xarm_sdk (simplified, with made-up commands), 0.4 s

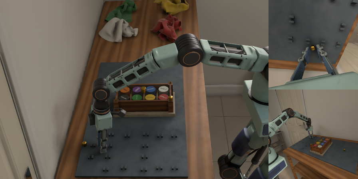R 715 85 43, 10 3 -99, -29 96 0, 29. Base. Camera 548 1333 1261, 1 -80 -60, -100 4 -7
arm.set_servo_cartesian([715.0, 84.9, 42.9, -180.0, 6.1, -163.3])
arm.set_gripper_position(179)
base.move(0.0, 0.0, 0.0)

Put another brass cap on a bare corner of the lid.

arm.set_servo_cartesian([715.3, 85.0, 38.3, -180.0, 6.2, -163.4])
base.move(-0.1, 0.0, 0.0)
